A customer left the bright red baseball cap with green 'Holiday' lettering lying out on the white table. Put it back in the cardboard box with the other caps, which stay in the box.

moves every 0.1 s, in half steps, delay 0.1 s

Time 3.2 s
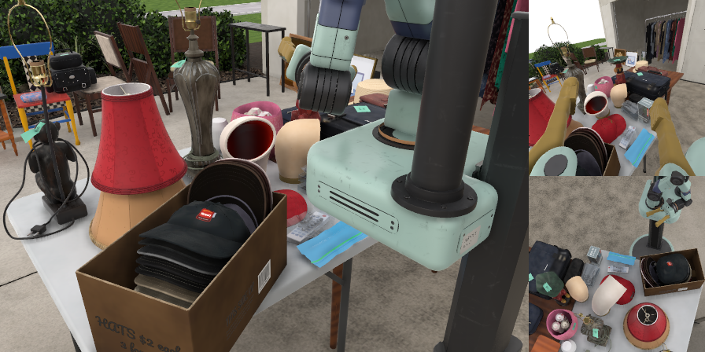C526 R522538433508507599591539490100e531486385

hold
R496504505496502500500
R491510512488506502500
R485518522480512503500
R478522534473514504500
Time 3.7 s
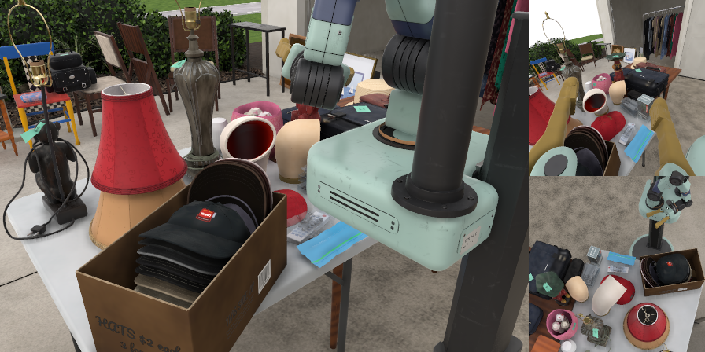C526 R520540435512515598590539483100e531485389

R474526548468512504500
R476528559467510506500
R479530574467506508500
R482532588464502509500
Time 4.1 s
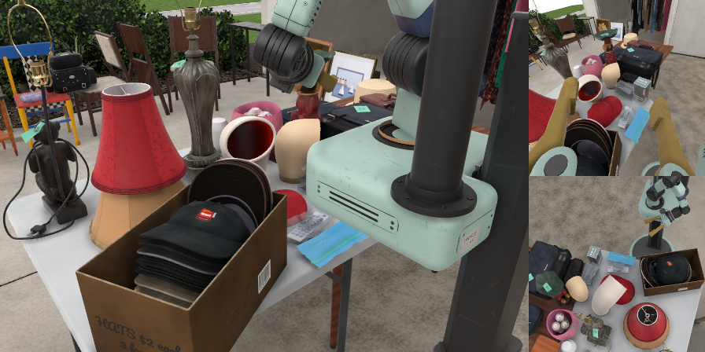C526 R515546448520538590586537466100e533483399

R486532595466496510500
R491532598470490510500
R495530599477484510500
R497524600481480510493
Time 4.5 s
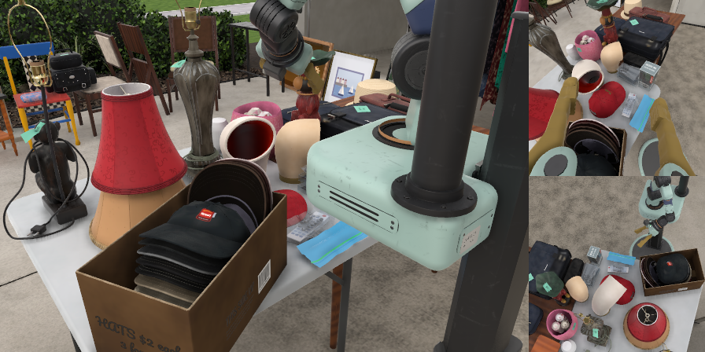C526 R513553468513558580586534462100e538481409

R499520599486478509500
R501518600490478509484
R504518598491478507500
R506518597491476507480
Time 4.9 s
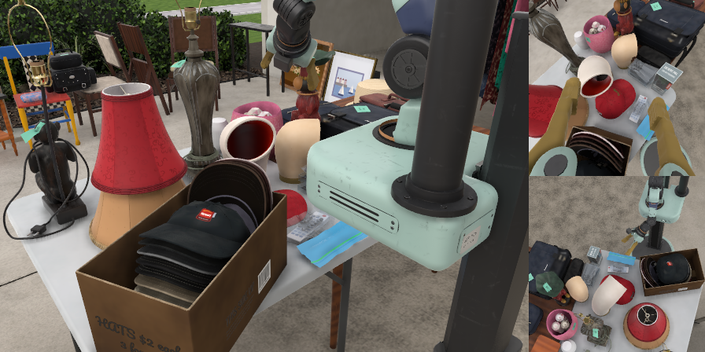C526 R513557490498566575589536471084e539483418

R508518598490474509500
R512520600489472511491
R515520597489470511500
R517518593491468512491
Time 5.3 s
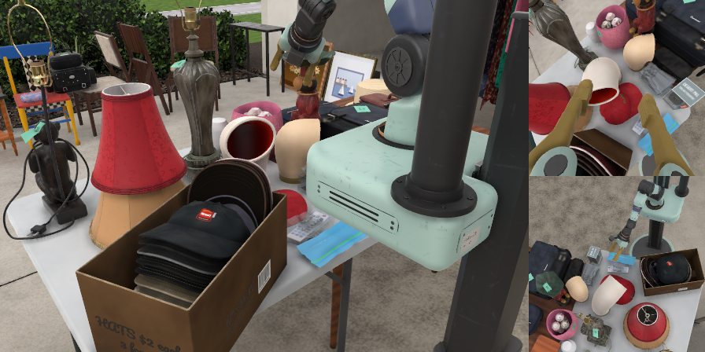C526 R516562510479571567590541486067e543489433

R517514587492468510500
R519512576492468510496
R520514562493474508500
R519512549495478507500
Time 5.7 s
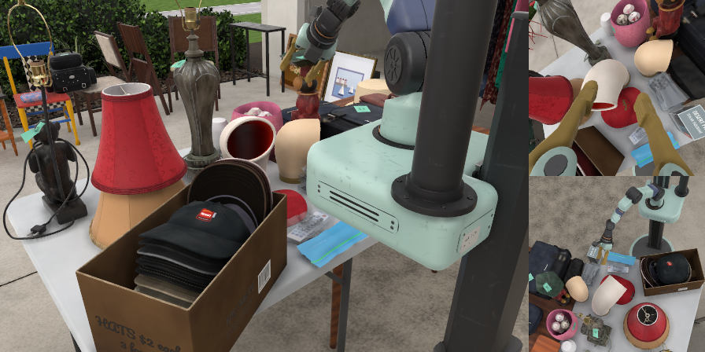C526 R520565526460573556589546502054e549501447

R516510536499482504500
R511508526501488503500
R507506516499494502500
hold
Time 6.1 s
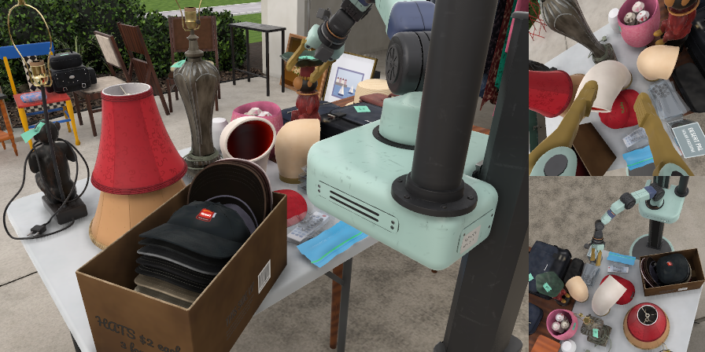C526 R523567532453573550587548510054e552511453

hold
R500500500502500501500
hold
hold
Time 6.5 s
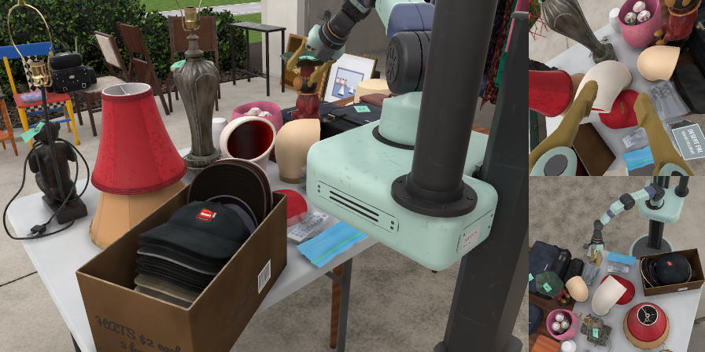C526 R523567532453572551587549511054e552512453

hold
R500502500
R500510500e500510500
R500518500e500520500
R500526500e500530500
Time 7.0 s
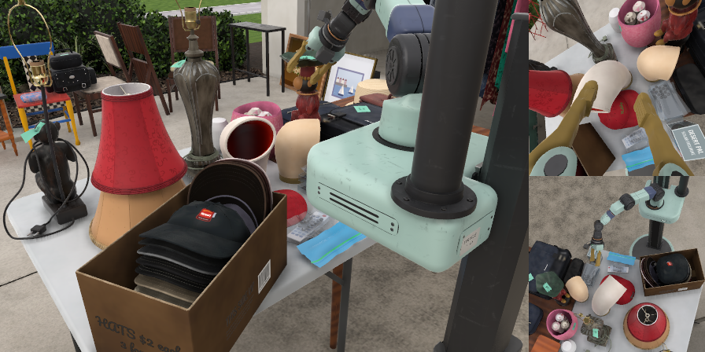C526 R523569532453572551587549511054e552514453

R500534500e500536500
R500544500e500544500
R500550500e499548502
R500556500e499550502
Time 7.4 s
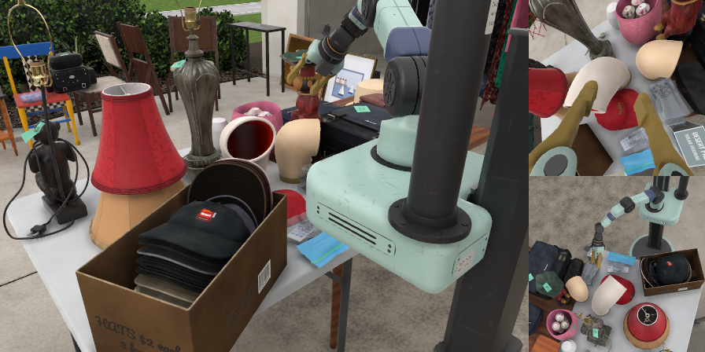C526 R523578532453572551587549511054e552522453

R500554500e499548502
R500550500e499546502
R500542500e500544500
R500544500e500544500
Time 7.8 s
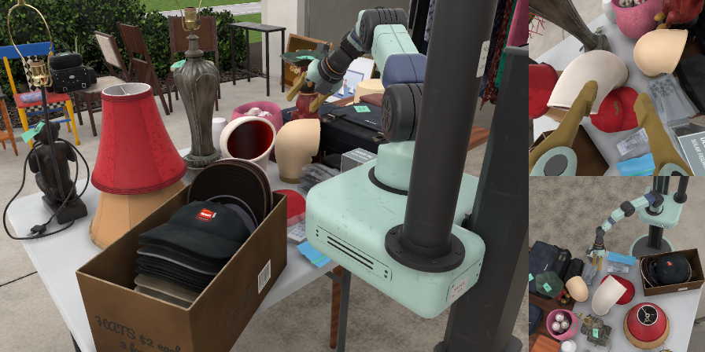C526 R523589532453572551587549511054e552532453

R500542500e500542500
R500540500e500540500
R500538500e500540500
R500542500e500542500
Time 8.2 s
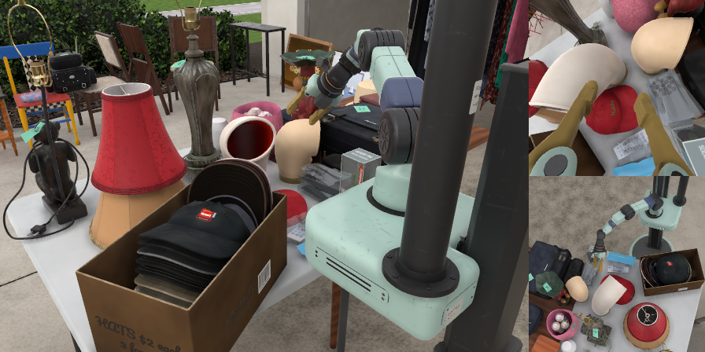C526 R523598532453572551587549511054e552541453

R501542498e500542500
R501542498e500544500
R500544500e500546500
R500546500e500548500
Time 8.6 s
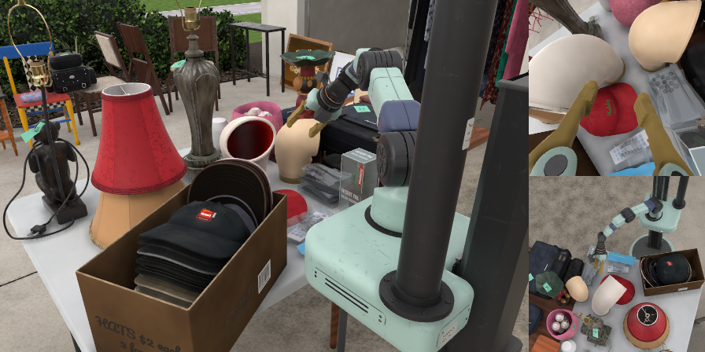C526 R523607532453572551587549511054e552550453

R500546500e500546500
R500546500e500548500
R500546500e500548500
R500546500e500548500
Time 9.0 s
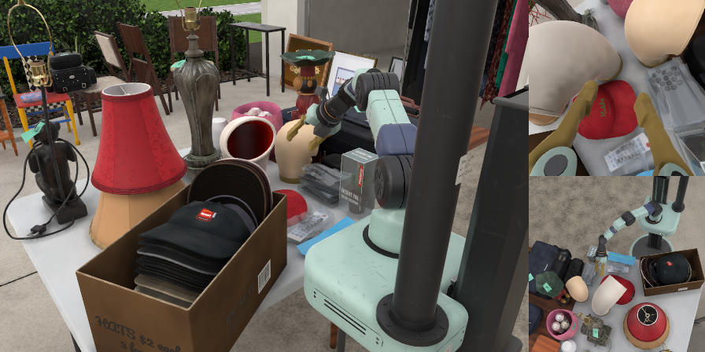C526 R523616532453572551587549511054e552558453

R500548500e500548500
R500546500e500546500
R500544500e500546500
R500544500e500546500
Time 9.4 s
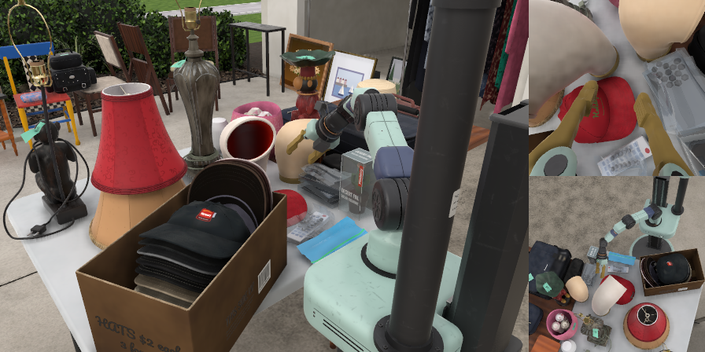C526 R523627532453572551587549511054e552570453

R500544500e500546500
R500538500e500544500
R500528500e501536498
R500520500e500524500
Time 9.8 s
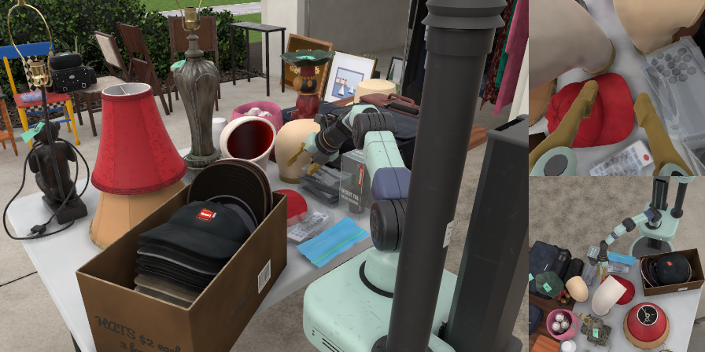C526 R523635532453572551587549511054e552579453

R500512500
hold
hold
hold
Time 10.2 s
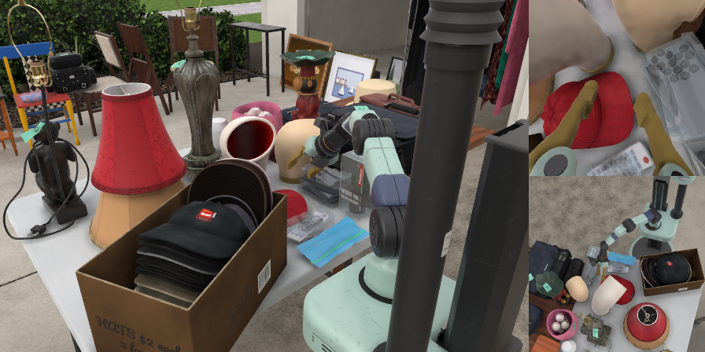C526 R523636532453572551587549511054e552580453

R501522496
R500542494500502500500
R497558492500504500500
R495564491498506499500
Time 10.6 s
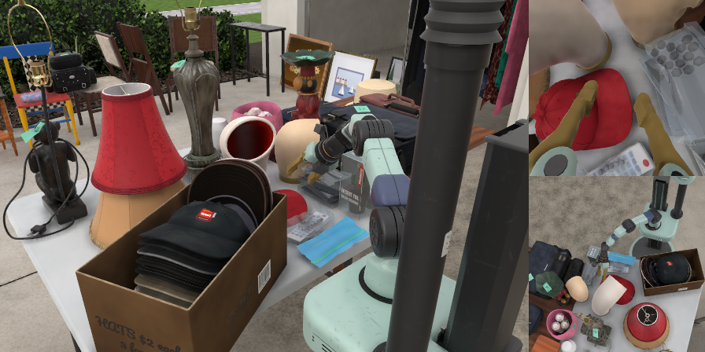C526 R523642531454572551587549510054e552581453

R495564491
R494554493
R495542496
R493532497
